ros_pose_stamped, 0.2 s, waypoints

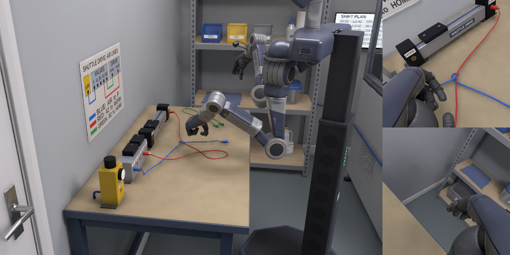R 460 -240 227, 15 15 -98, 71 -71 0, 96, tips 15 -12 123, 21 106 124, 4 106 125, -13 107 122, -28 104 102. L 397 274 75, 2 -33 -94, -99 -11 1, 10, tips 17 -29 106, 18 -65 108, 7 -43 74, -10 -40 66, -22 -39 59. Base. Camera -366 1553 725, 49 -78 -38, -85 -53 0
right_pose: {position: {x: 0.4602, y: -0.2400, z: 0.2275}, orientation: {x: -0.919, y: -0.380, z: -0.096, w: 0.039}}
right_gripper: {position: 0.0960}
right_thumb: {thumb_x: 0.0150, thumb_y: -0.0120, thumb_z: 0.1231}
right_index: {index_x: 0.0211, index_y: 0.1056, index_z: 0.1242}
right_middle: {middle_x: 0.0040, middle_y: 0.1063, middle_z: 0.1253}
right_ring: {ring_x: -0.0125, ring_y: 0.1067, ring_z: 0.1216}
right_little: {little_x: -0.0281, little_y: 0.1044, little_z: 0.1022}
left_pose: {position: {x: 0.3965, y: 0.2735, z: 0.0750}, orientation: {x: 0.734, y: -0.658, z: 0.121, w: 0.117}}
left_gripper: {position: 0.0097}
left_thumb: {thumb_x: 0.0170, thumb_y: -0.0294, thumb_z: 0.1062}
left_index: {index_x: 0.0178, index_y: -0.0648, index_z: 0.1080}
left_middle: {middle_x: 0.0066, middle_y: -0.0433, middle_z: 0.0740}
left_ring: {ring_x: -0.0100, ring_y: -0.0402, ring_z: 0.0660}
left_little: {little_x: -0.0216, little_y: -0.0392, little_z: 0.0593}
base: {forward: 0.0000, left: 0.0000, turn_left: 0.000}

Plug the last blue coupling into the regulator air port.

left_pose: {position: {x: 0.3887, y: 0.2565, z: 0.0714}, orientation: {x: 0.679, y: -0.714, z: 0.115, w: 0.128}}
left_gripper: {position: 0.0096}
left_thumb: {thumb_x: 0.0162, thumb_y: -0.0292, thumb_z: 0.1064}
left_index: {index_x: 0.0171, index_y: -0.0649, index_z: 0.1072}
left_middle: {middle_x: 0.0066, middle_y: -0.0433, middle_z: 0.0734}
left_ring: {ring_x: -0.0100, ring_y: -0.0403, ring_z: 0.0661}
left_little: {little_x: -0.0214, little_y: -0.0392, little_z: 0.0593}
base: {forward: 0.0001, left: 0.0001, turn_left: 0.000}
